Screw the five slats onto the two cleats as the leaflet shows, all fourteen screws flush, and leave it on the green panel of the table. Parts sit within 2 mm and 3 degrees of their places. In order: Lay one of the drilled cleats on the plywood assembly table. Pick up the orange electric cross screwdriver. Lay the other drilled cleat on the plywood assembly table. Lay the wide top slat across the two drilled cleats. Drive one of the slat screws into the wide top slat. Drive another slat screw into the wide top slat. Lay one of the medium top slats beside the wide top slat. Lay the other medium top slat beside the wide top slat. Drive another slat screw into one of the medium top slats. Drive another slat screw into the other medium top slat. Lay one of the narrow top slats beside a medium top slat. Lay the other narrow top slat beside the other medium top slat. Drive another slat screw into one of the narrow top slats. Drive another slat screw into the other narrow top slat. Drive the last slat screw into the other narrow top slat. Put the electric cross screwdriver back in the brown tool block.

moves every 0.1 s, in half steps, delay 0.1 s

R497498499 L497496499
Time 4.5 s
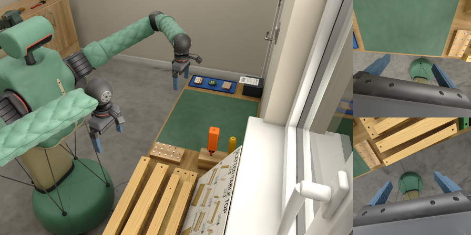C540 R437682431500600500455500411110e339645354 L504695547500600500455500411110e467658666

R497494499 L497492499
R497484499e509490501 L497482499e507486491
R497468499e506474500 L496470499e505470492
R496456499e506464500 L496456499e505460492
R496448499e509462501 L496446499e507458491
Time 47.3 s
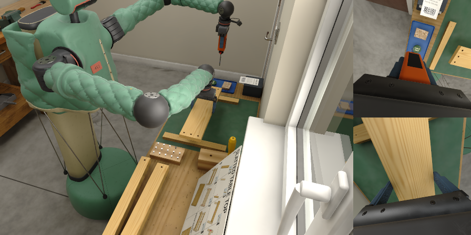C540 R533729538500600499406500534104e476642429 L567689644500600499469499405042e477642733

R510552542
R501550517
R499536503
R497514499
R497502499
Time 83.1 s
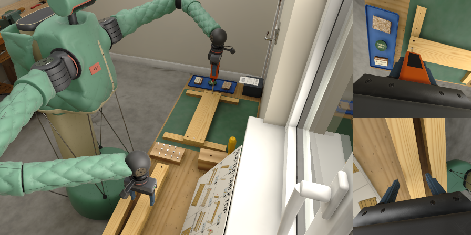C540 R466737405500600500405500531069e347655371 L553710598499600500470500405042e501641712

L499516503
L499516503
L499516503
L497516503
L497516503
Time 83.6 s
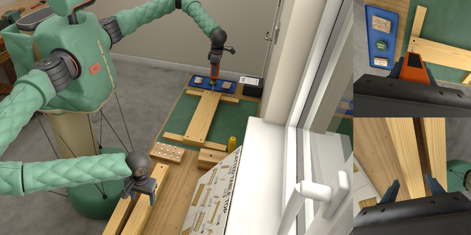C540 R466737405500600500405500531069e347655371 L553710598499600500470500405042e501641712

L497518503
hold
hold
hold
L499516503
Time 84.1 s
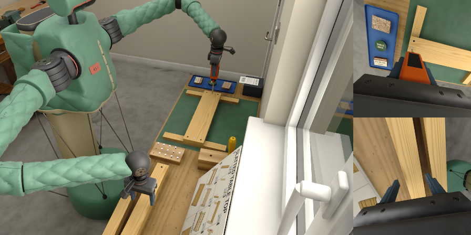C540 R466737405500600500405500531069e347655371 L553711598500600500470500405042e501641712

L499518503
hold
hold
hold
hold
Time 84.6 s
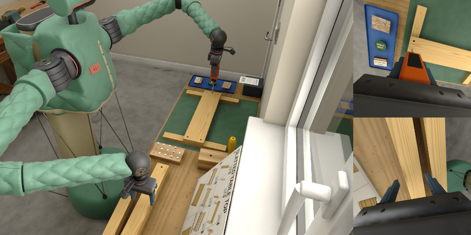C540 R466737405500600500405500531069e347655371 L553711598499600500470500405042e501641712

hold
L497500503
L497484503
L497468503
L496456500
L486460489
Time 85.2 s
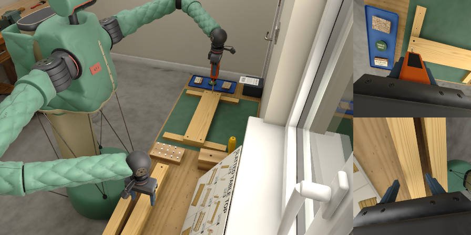C540 R466737405500600500405500531069e347655371 L553709598499600500469499405042e501641713

L476472471
L462486449e531482462
L448492431e541482449
L437496418e546480440
L433496414
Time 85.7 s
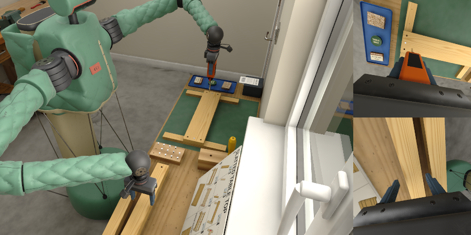C540 R466737405500600500405500531069e347655371 L545703588500600500469500405042e505637707

L432496412
L433496414
L432498410499500498500e553482413
L432496412e550480410
L432496412e548482402
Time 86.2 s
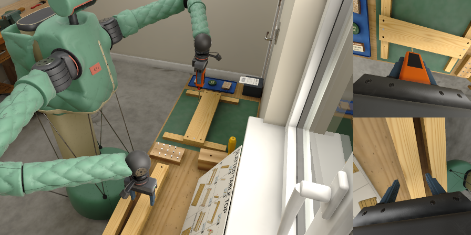C540 R466737405500600500405500531069e347655371 L528703564500600500469500405042e517632689

L430496413e546488401
L431496413e543488395
L432496412498502501500e539486391
L432496412
L430496411
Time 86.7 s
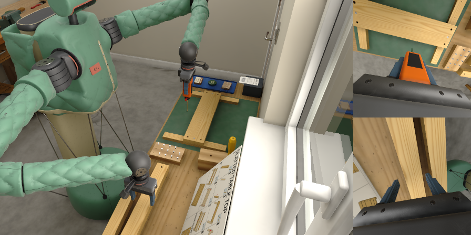C540 R466737404500600500405500531069e347655371 L511703541501600500469500405042e528627664

L433496414499500498500
L432496412e522490377
L433496414e515492375
L432496412e509496373
L433496414e504500376
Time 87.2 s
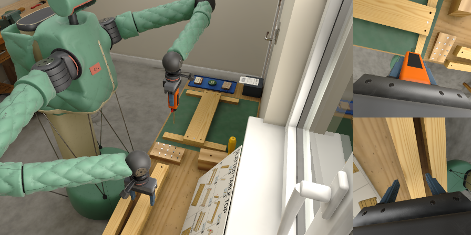C540 R466737404500600500405500531069e347655371 L493703517502600500468501405042e534624633

L434496416e499498380
L441500426e496504392
L450504437e494508408
L466516458e497518434
L482524480e500522461
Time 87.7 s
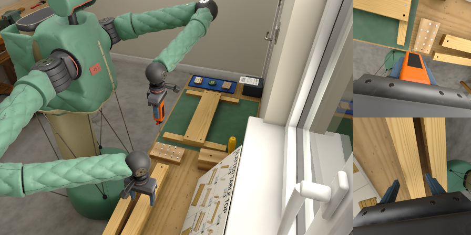C540 R466737404500600500405500531069e347655371 L477704495502600500468501405042e533622605

L494518496e501516482
Le500510491
hold
hold
L499496503
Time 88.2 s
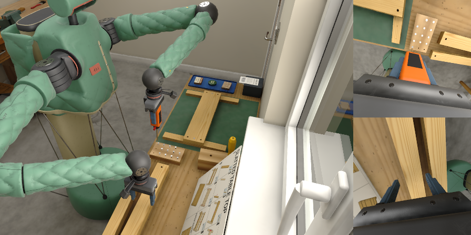C540 R466737405500600500405500531069e347655371 L475708492501600499468500405042e533624600

hold
hold
hold
L500496504
hold
L500494504
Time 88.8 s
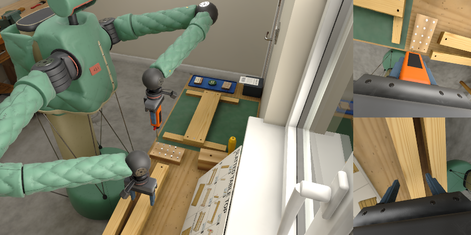C540 R466737405500600500405500531069e347655371 L475709493501600500468500405042e533624600

hold
hold
hold
L499498498
L500502496
L501508497
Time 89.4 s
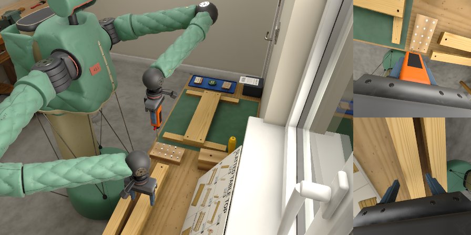C540 R466737405500600500405500531069e347655371 L475709492501600500468500405042e533624601

L501510502
L499510503
L499506503
L497508503
L498506501
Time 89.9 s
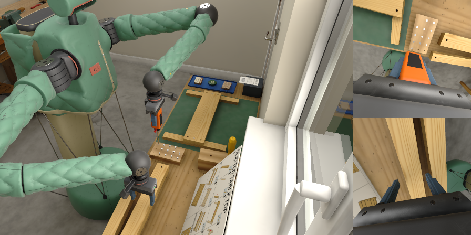C540 R466737405500600500405500531069e347655371 L476711492502600499468500405042e534626600

hold
L498504501
L497500503
L497496503
L497488503
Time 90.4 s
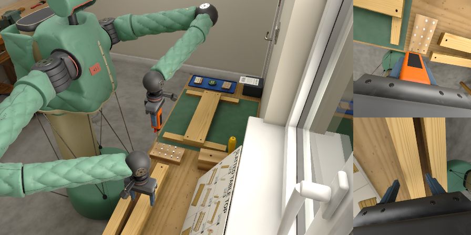C540 R466737405500600500405500531069e347655371 L476711492502600500469500405042e534626599

L497478503
L497466503
L499458503
L499454503
L499452503e494476501
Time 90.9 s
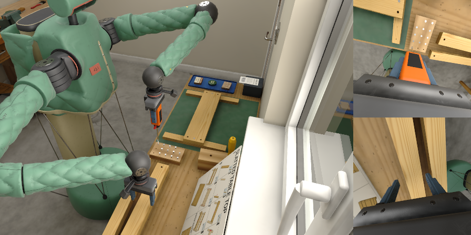C540 R466737405500600500405500531069e347655371 L475705492502600500468500405042e533624601

L508452503
L521450504
L547462507
L570478510
L591490512
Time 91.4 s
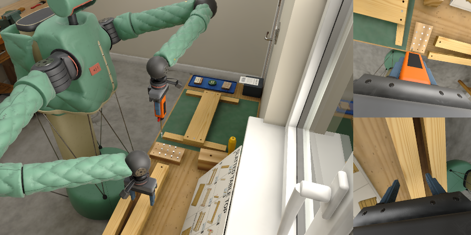C540 R466737405500600500405500531069e347655371 L482695492501600500468500405042e532618605

L598496513e507518536
L600496513e507516534
L600494513e506518528
L597494512e505518522
L595496512e504518520
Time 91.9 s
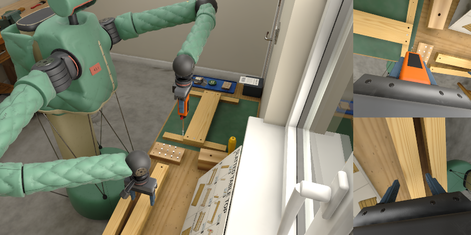C540 R466737405500600500405500531069e347655371 L508694495501600500468500405042e534622617

L586498512e504518514
L570500510e504518505
L547508507e504516500
L525516506
L511512504
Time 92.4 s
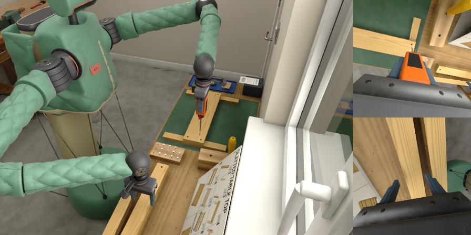C540 R466737405500600500405500531069e347655371 L527697497501600500468500405042e535625623

hold
hold
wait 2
L499508503
L499520503
L497526503
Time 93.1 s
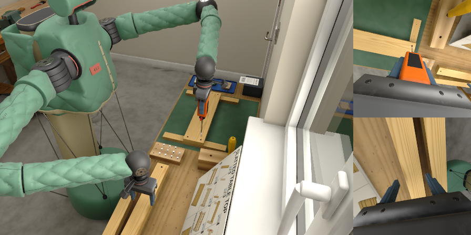C540 R466737405500600500405500531069e347655371 L528698497502600500468500405042e535626623

L497520503
L497518503
L499516503
L498516501
L498514501
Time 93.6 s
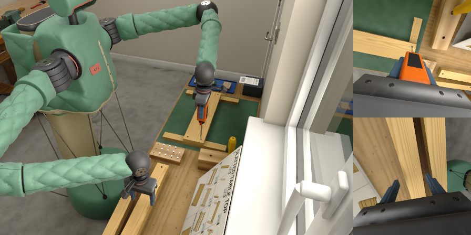C540 R466737405500600500405500531069e347655371 L528705497501600500468500405042e536630623

L499510503
L500506504
hold
hold
hold
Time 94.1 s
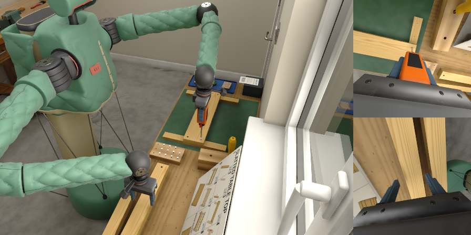C540 R466737405500600500405500531069e347655371 L528708497502600499468500405042e536632622

L498502501
L498508501
L499512503
L500516504
hold
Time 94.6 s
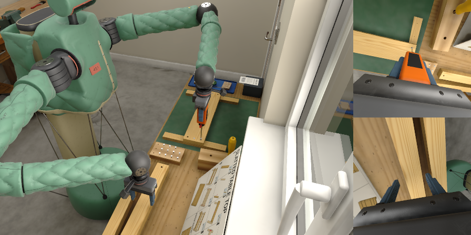C540 R466737405500600500405501531069e347655371 L528709497502600499469500405042e536632622

L499518503
hold
hold
L497518503
L497518503
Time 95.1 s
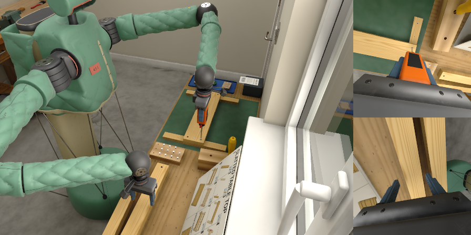C540 R466737405500600500405500531069e347655371 L528709497502600500469500405042e536633622

hold
hold
L499518503
hold
hold
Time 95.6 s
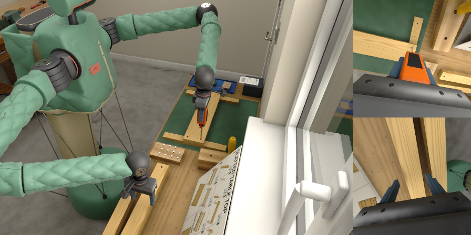C540 R466737405500600500405500531069e347655371 L528709497502600500469500405042e537633622

hold
L497516503
L497518503
hold
hold
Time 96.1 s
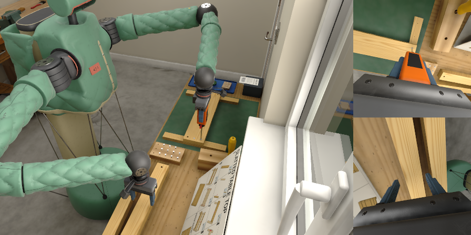C540 R466737405500600500405500531069e347655371 L528710497502600500469500405042e537633622

hold
L499518503
hold
hold
hold
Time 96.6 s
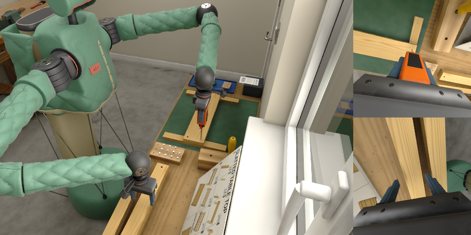C540 R466737405500600500405500531069e347655371 L528710497501600500469500405042e537634622

L497518503
hold
hold
hold
L499518503
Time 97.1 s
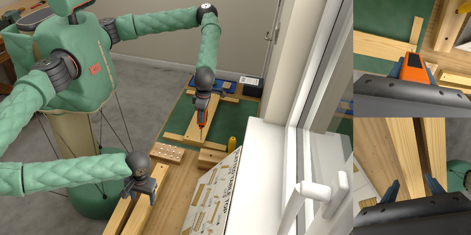C540 R466737405500600500405500531069e347655371 L528711497502600500469500405042e537634622

hold
hold
hold
hold
L497500503
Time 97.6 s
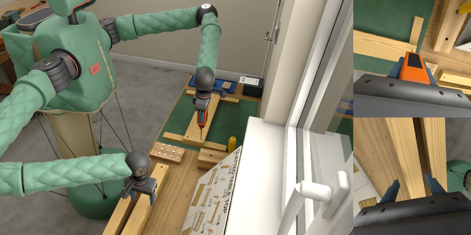C540 R466737405500600500405500531069e347655371 L528711497501600500470500405042e537634621

L497484503
L497468503
L495456502
L484450498
L470454491
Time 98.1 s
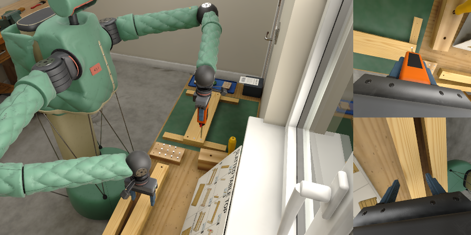C540 R466737404500600500405500531069e347655371 L528707497501600500468500405042e536632623

L446470478e497484458
L427486469e497490444
L411496463e497496434
L406496461e496498432
L402496463e493500426
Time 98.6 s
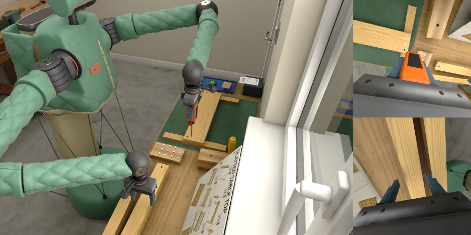C540 R466737404500600500405500531069e347655371 L513701490502600500468500405042e535627614

L401494461e492496427
L404496462e489500422
L407496463e487500422
L417502467e487504427
L433506473e488506439
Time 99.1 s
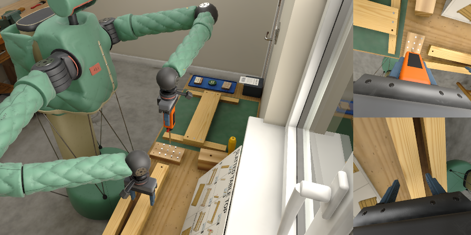C540 R466737405500600500405500531069e347655371 L488701480502600500468500405042e533625596

L456516485
L476524495
L494516501
hold
hold
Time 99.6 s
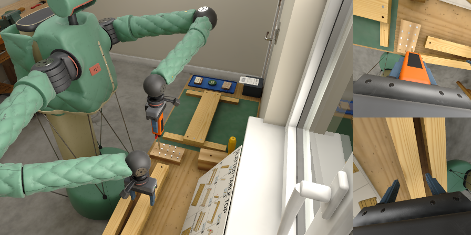C540 R466737405500600500405500531069e347655371 L478706475501600500468500405042e531626587

hold
hold
hold
L499508503
L499518503
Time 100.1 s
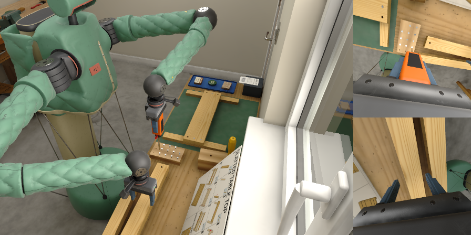C540 R466737405500600500405500531069e347655371 L478706475501600500468500405042e531626587

L499520503
L499514503
L497510503
L497508503
L499506503
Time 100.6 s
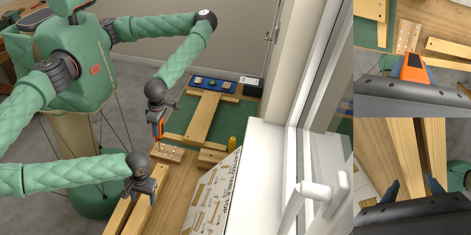C540 R466737405500600500405500531069e347655371 L478711475502600499468500405042e532629587

L498506501
hold
L498502501
L499498503
L499492503
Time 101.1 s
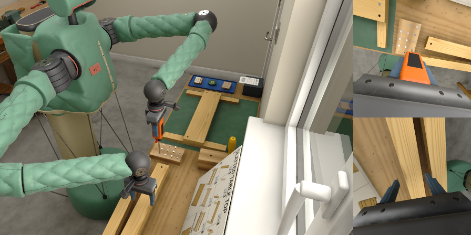C540 R466737405500600500405500531069e347655371 L478711475502600500469500405042e532630586

L497484503
L497476503
L497466503
L499460503
L499454503e494478496
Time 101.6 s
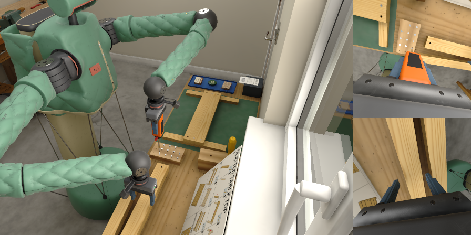C540 R466737405500600500405500531069e347655371 L478706475502600500468500405042e531627587

L499452503
L506448508
L516450517
L540462535
L558480551
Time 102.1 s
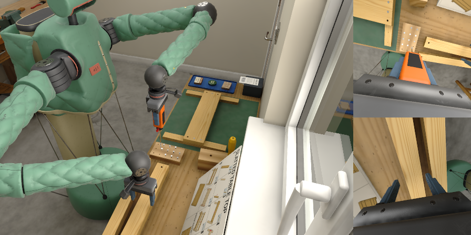C540 R466737404500600500405500531069e347655371 L481695477502600500468500405042e531622591

L574490563e515512574
L578494568e513510578
L580496567e511512578
L578496566e507512576
L567498558
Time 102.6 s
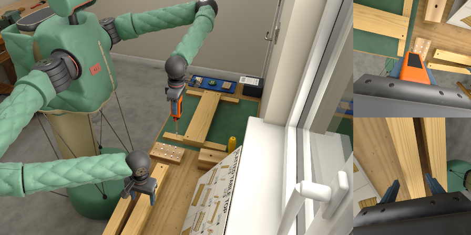C540 R466737405500600500405500531069e347655371 L500694493501600499468500405042e534622612

L558502551
L540510535
L522516521
L508512508
hold
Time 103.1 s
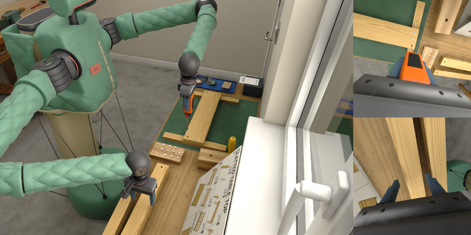C540 R466737405500600500405500531069e347655371 L512698502501600500468500405042e535626626

hold
hold
hold
L498508505
L498522505
L497526503
